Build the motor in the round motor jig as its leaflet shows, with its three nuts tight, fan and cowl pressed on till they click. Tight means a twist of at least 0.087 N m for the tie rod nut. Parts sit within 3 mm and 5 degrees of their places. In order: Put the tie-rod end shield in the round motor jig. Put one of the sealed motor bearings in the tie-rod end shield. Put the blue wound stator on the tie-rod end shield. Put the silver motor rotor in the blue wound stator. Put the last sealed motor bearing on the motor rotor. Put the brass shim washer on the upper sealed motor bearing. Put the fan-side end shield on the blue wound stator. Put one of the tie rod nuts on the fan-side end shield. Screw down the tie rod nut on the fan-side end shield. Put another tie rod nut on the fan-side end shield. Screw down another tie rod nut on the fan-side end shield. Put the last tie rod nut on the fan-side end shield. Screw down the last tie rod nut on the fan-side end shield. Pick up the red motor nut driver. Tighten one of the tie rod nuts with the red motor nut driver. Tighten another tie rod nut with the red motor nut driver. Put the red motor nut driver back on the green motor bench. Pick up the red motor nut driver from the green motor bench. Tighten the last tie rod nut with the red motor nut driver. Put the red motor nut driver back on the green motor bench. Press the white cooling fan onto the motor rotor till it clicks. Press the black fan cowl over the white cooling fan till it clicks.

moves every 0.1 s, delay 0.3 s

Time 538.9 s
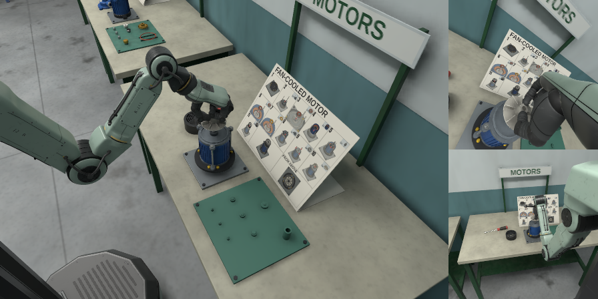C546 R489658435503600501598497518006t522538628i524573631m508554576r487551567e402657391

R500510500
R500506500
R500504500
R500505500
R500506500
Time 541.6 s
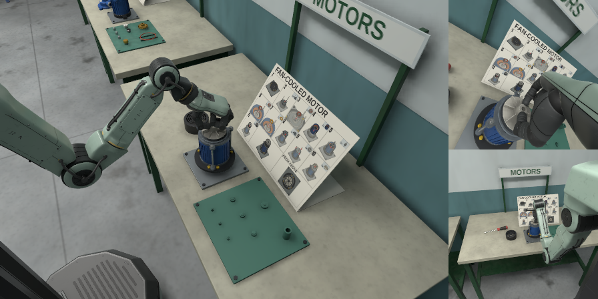C546 R489666435502600499598498518009t523536629i524575631m508554576r487552567e398659389

Rt500494500i500506499m500499506r500498505
Rt499496501i499504500m500498509r500499506
Rt499500501m500498509r500499506
R500496500t500502500m500500507r500499506
R500490500r500498505
R500482500m500500503r500498505
R500475500500500502500
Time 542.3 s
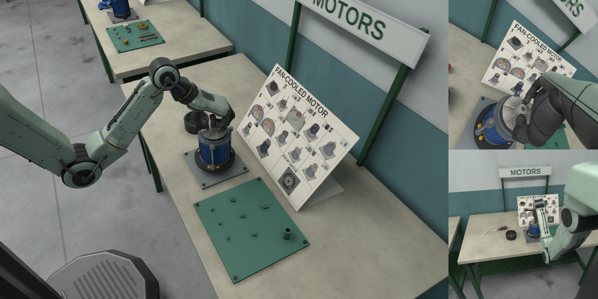C546 R489666435502600499598498518015t522531629i523580631m508552586r487551574e398659389

R501473500m500500501
R501476500500500502500
R500483500
R500492500
hold
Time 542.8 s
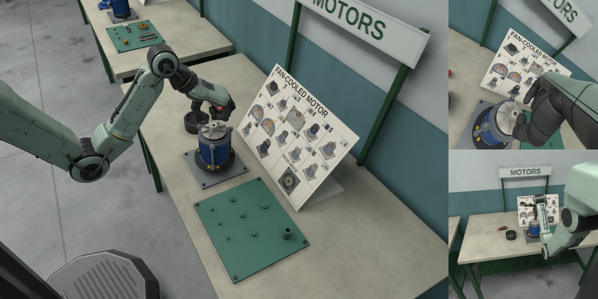C546 R489655435501600500598499518014t523533628i523580631m508552589r487548580e406655393

hold
hold
Rt500497505i500505506m500500505
Rt500485516i500518517m499506527
Rt499471520i503534519m498533551
Rt498463514i506536511m496563552
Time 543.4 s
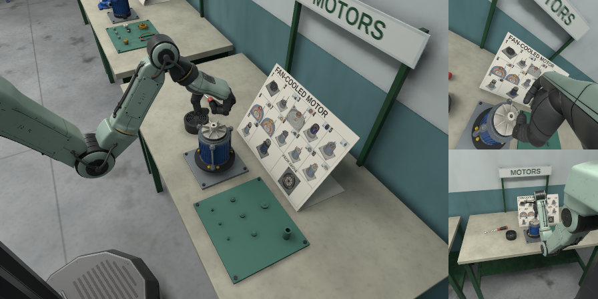C546 R489652435500600500598500518015t523532629i523581632m508552590r487548580e407654394

Rt498471504i506525501m499558531
Rt498484499i506511498m504539508
Rt499492498i503504499m504519500
hold
hold
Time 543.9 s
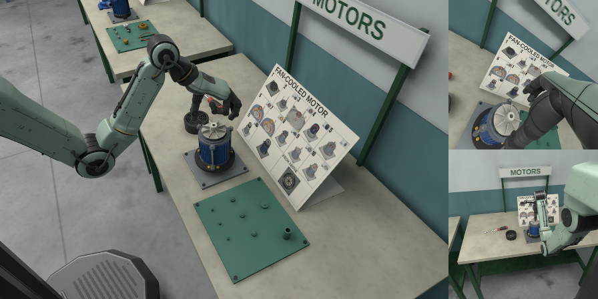C546 R489652435500600499598500518109t520491648i529624649m506615649r487548580e407654394

R496504508t500502501i500497501m500499501
R492508518t500500501i500499500m500500501
R488514531
R484518540t500499500m500501500
R481522546501499499500i500501500
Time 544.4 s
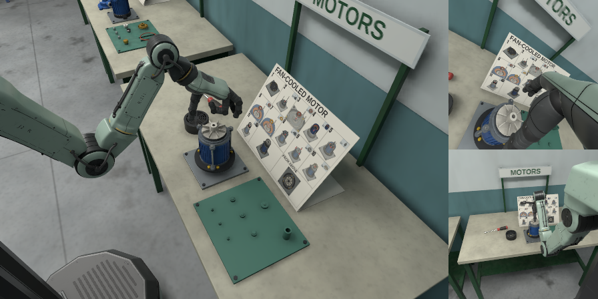C546 R487653438500600500598500518115t520488648i531623650m508624650r487548580e405655395

R480524548501499499500
R480527548
R481528547
R482527544
R484524539
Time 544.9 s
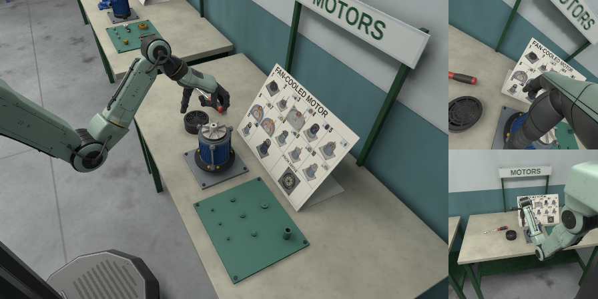C546 R477666463500600500598500518115t520487648i531625649m509625650r487548580e397656402

R488517529501500499500
R492511519
R497505509
hold
R500500499
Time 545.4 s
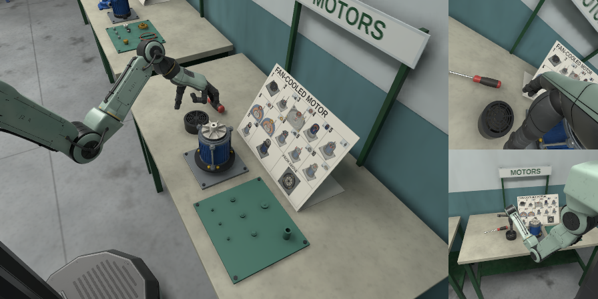C546 R469677482501600500598499518115t520488648i531625649m509625650r487548580e394655408

hold
hold
R500500500
R500505501
R500514504
R499524506
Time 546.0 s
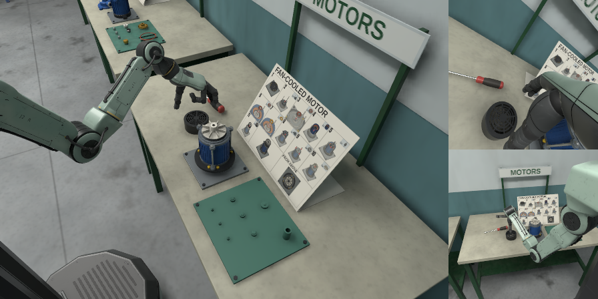C546 R469678482501600500598499518115t520488648i531625649m509625650r487548580e393655408

R498531507
R498531507
R499524505
R500519502
R500516500
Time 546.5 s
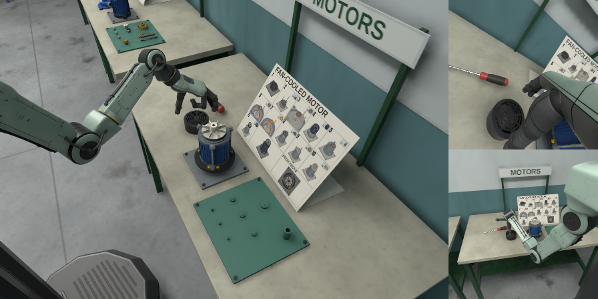C546 R469689485501600500598499518115t520488648i531625649m509625650r487548580e392656407

R500516500
R500515500
R500511500
R500505499
hold
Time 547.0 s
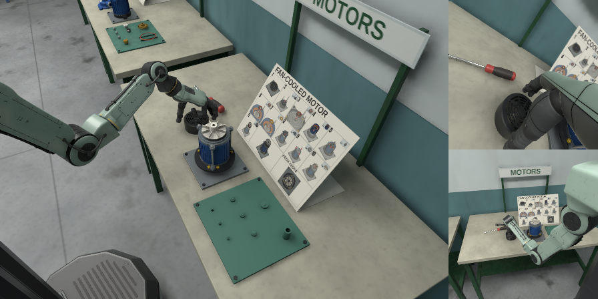C546 R469699486501600500598499518115t520488648i531625649m509625650r487548580e391656406

hold
Rt500507501i500497501m500497500
Rt500509501i500495501m500496500
Rm500496500
Rt500505500i500496500m500496500
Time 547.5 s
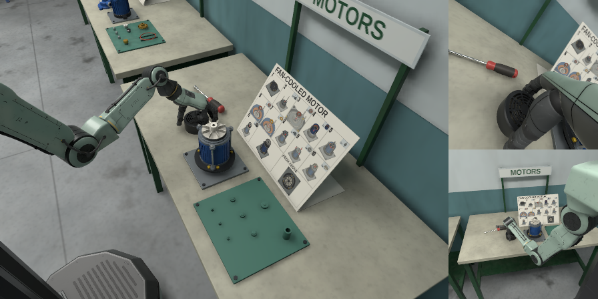C546 R469702486501600500598499518115t520489648i531624650m508625650r487548580e391657405

Rt500504500i500497500m500496500
Rt500504500m500496500
Rt500505500i500497500m500496500
Rt500501500m500496500
Ri500502500m500495500
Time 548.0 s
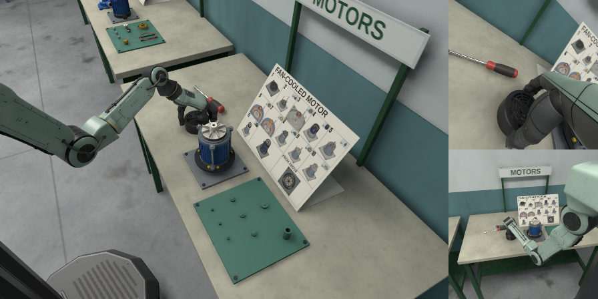C546 R469702486501600500598499518099t520499649i530617651m508617650r487548580e390657405

hold
R500499500t500509501i500497500m500498500
R500498500t500526500i500487501m500491499r500500497
R500495500t501541497i499480501m500483498r500500496
R500492500t502544495i499480501m499478498
R500489500t502544495i499479501m499477498r500500496
R500485500
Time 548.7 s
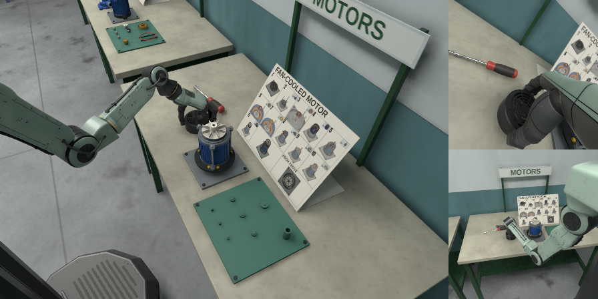C546 R469701486501600500598499518092t520503649i531615650m508614650r487548577e391656405

R500483500m500477498r500500497
R500484500r500501497
R500488500
R500494500i498479501r500501497
hold
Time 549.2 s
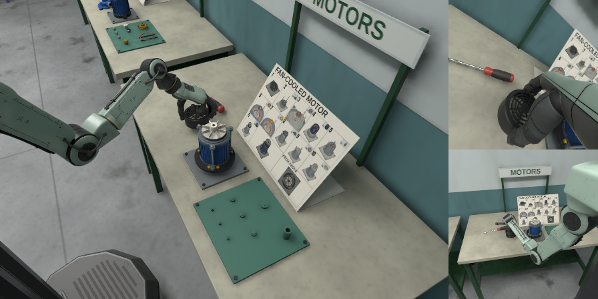C546 R469693486501600500598499518092t519503649i531614650m508614650r487549572e391656407

Rt503543494r500501497
hold
R501495497
R503486493t503543495r500502499
R505475486
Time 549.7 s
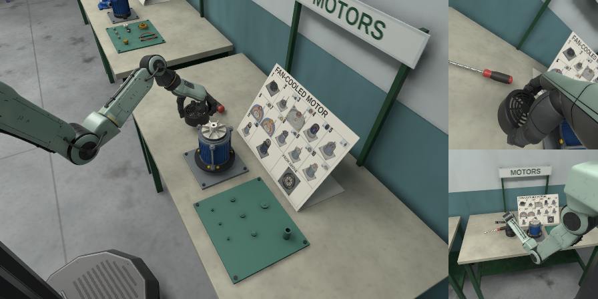C546 R469691486501600500598499518092t520503649i531614650m508614650r487550568e392656407

R507463479
R509455475
R511450472500500501500
R512450469
R514453464
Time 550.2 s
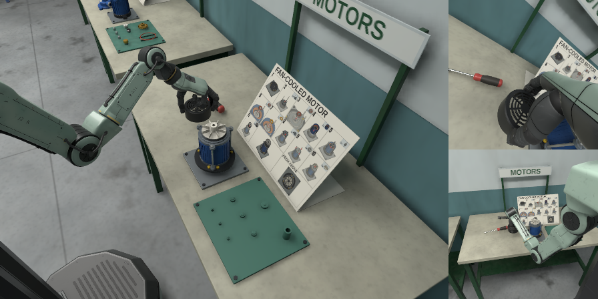C546 R472676477502600501598498518092t520503649i531614650m508614650r487552567e394656405

R516462457
R518472450500500501500
R519483448
R519492450
R516497458
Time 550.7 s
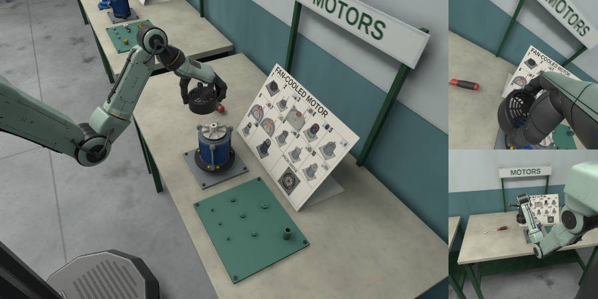C546 R480653455501600502598499518092t520503649i531614650m508614650r487552567e403654402

R511499470
R506499483
R502500493
hold
hold
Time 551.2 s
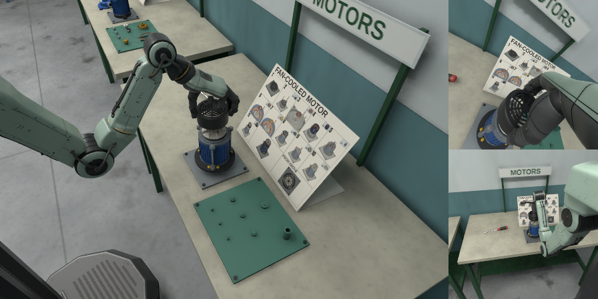C546 R487651436500600502598500519092t520503649i531614650m508614650r487552567e406655394

hold
R500508500
R500517500
R500522500500501500500
R500521500
R500516500
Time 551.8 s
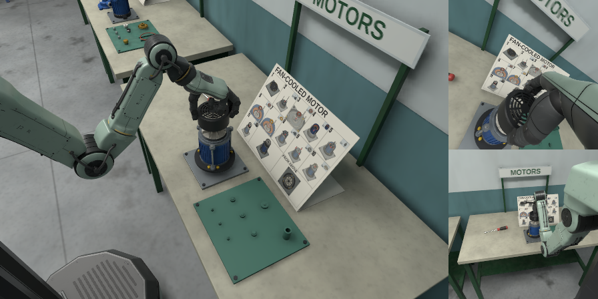C546 R487654435500600501598500518092t520503649i531614650m508614650r487552567e404656393

R500511500
R500508500
R500505500
R500504500
R500504500
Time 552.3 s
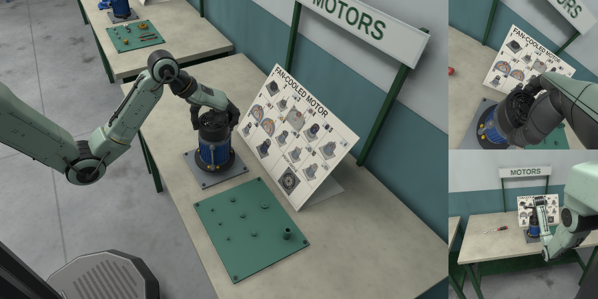C546 R488663435500600501598500518092t520503649i531614650m508614650r487552567e400658390

R500504500t501543495
R500505500
R500505500
hold
hold
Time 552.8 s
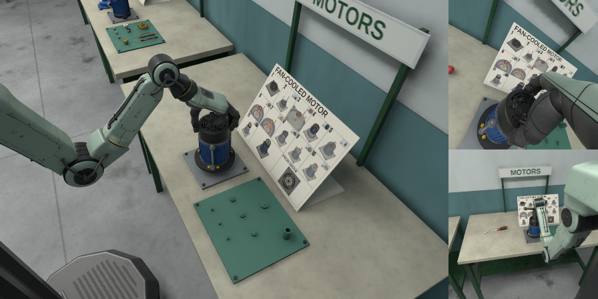C546 R488665436500600501598499518092t520503649i531614650m508614650r487552567e399658390

R500501500
R500498500
R500498500
hold
hold
Rt500522500i499489501m501489500
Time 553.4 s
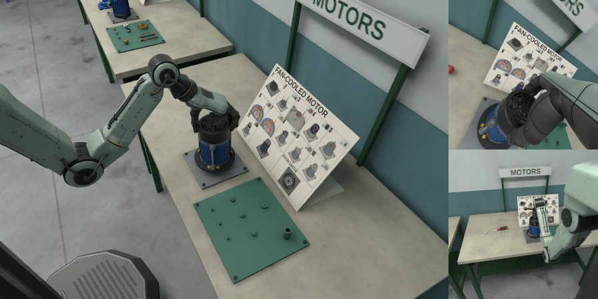C546 R488665435500600501598500517092t520503649i530614650m508614650r487552567e399658390

Rt500499500i500499500m500499500
Ri500501500m500501500
hold
Rt500501500i500501500m500501500
Rt500500501i500501500m500501500
Rt500496500i500504500m500505500r500500501
Rt500489499i500509499m500509500r500498505
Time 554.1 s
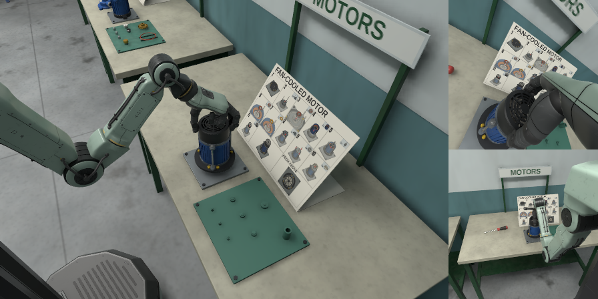C546 R488664435500600501598500517096t520500649i531616650m508615650r487552567e399658390

Rt500488498m500510500r500498506
Rm500506500r500499506
Rm500502500r500499506
Rt500499500r500499506
Rm500499500r500498505
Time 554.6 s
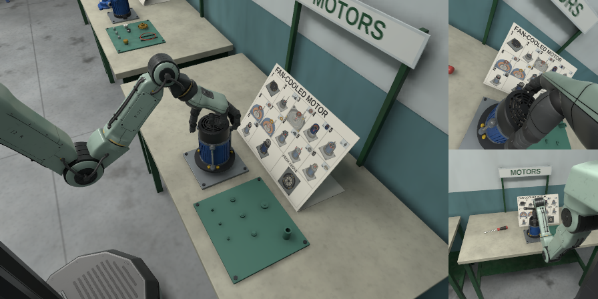C546 R488664435500600501598500518115t520489647i531625649m508626650r487550573e399658390

hold
hold
Ri500499500
hold
hold
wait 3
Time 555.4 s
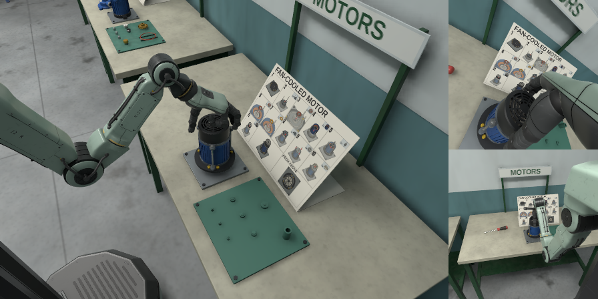C546 R488664435500600501598500518115t519488647i531624649m508625650r487548580e399658390

hold
R500496500
R500489500
R500481500
R500474500
R500467500
R500461500
R500463500499500501500
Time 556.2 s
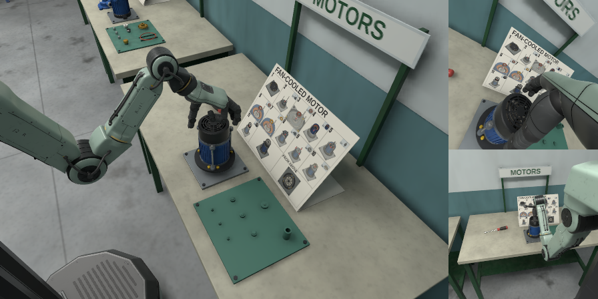C546 R488657435500600501598499517115t519488647i531625649m508625650r487548580e403656392

R500470501
R500481501
hold
hold
hold
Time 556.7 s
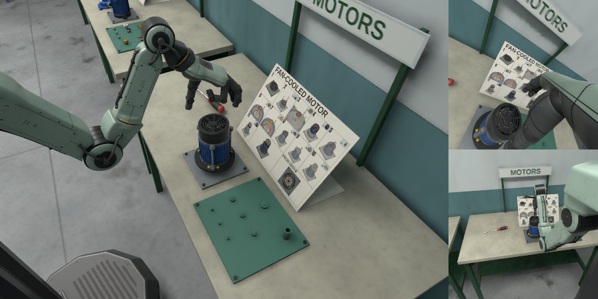C546 R488639436500600501598500517115t519488647i531625649m508625650r487548580e413650398

R500500500
hold
hold
hold
hold
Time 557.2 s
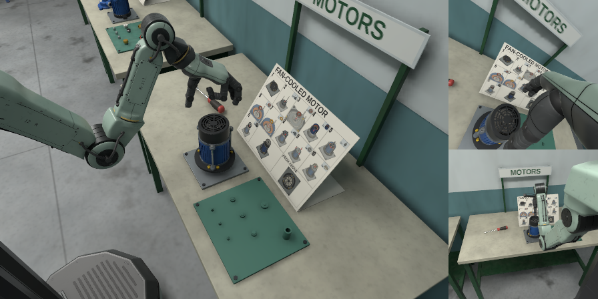C546 R488639436500600500598500517115t519488647i531625649m508625650r487548580e414650399

hold
hold
hold
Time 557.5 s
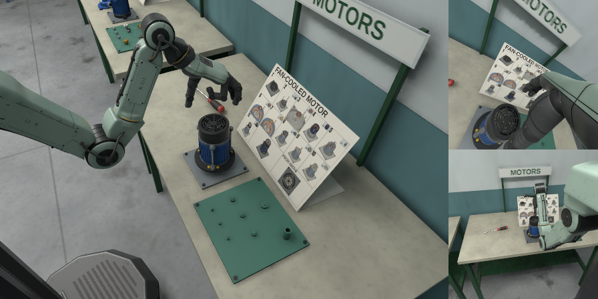C546 R488639436500600500598500517115t519488647i531625649m508625650r487548580e414650399

hold
hold
hold
hold
hold
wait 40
done
